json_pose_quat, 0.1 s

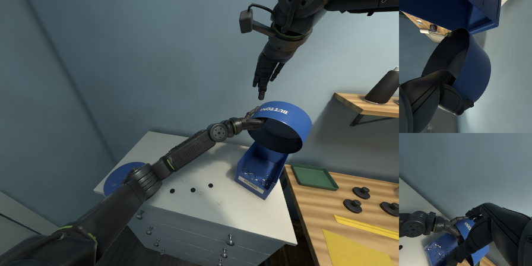R 514 -37 430, 0 0 -100, 100 0 0, 81, tips 13 -10 103, 18 89 104, 3 90 105, -11 90 102, -24 88 86. L 653 -89 309, 76 -37 53, 19 91 37, 0, tips 13 -29 104, 17 -39 104, 6 -40 102, -11 -45 102, -24 -49 91. Camera 140 36 542, 78 18 -60, 23 -97 1
{"right": {"position": [0.514, -0.037, 0.430], "rotation": [0.001, -0.707, -0.707, 0.001], "gripper": 0.081, "thumb": [0.013, -0.010, 0.103], "index": [0.018, 0.089, 0.104], "middle": [0.003, 0.090, 0.105], "ring": [-0.011, 0.090, 0.102], "little": [-0.024, 0.088, 0.086]}, "left": {"position": [0.653, -0.089, 0.309], "rotation": [0.875, 0.213, 0.434, -0.002], "gripper": 0.000, "thumb": [0.013, -0.029, 0.104], "index": [0.017, -0.039, 0.104], "middle": [0.006, -0.040, 0.102], "ring": [-0.011, -0.045, 0.102], "little": [-0.024, -0.049, 0.091]}}

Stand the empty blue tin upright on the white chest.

{"left": {"position": [0.659, -0.084, 0.306], "rotation": [0.847, 0.219, 0.483, -0.021], "thumb": [0.018, -0.061, 0.087], "index": [0.016, -0.025, 0.097], "middle": [0.004, -0.035, 0.100], "ring": [-0.009, -0.037, 0.097], "little": [-0.024, -0.047, 0.091]}}
